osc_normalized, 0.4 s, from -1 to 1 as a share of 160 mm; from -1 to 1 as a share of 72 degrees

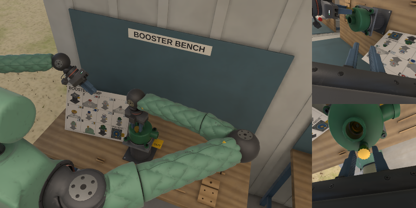R 588 -175 1031, 0 0 -100, -17 -98 0, 36. L 635 92 1154, 1 -73 -69, 6 69 -73, 24. Base. Camera -151 -510 1997, 68 22 -70, 34 -94 4

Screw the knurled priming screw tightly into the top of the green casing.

[-0.001, 0.002, 0.004, 0.001, 0.004, 0.610, 0.34, 0.000, 0.000, 0.000, 0.000, 0.000, 0.000, 0.57, 0.000, 0.000, 0.000]
